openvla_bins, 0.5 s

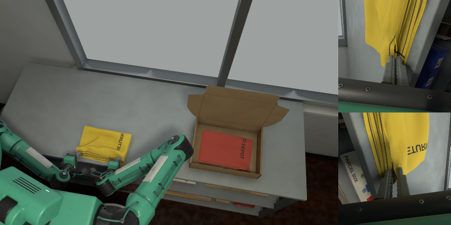R -257 246 1483, 11 -38 92, 10 -91 -39, 9. L -468 217 1501, 13 -44 89, -9 89 45, 2. Base. Camera 1457, 0 -45 -89

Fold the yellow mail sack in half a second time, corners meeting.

125 127 127 128 128 128 22 127 126 126 129 129 128 39 128 128 128
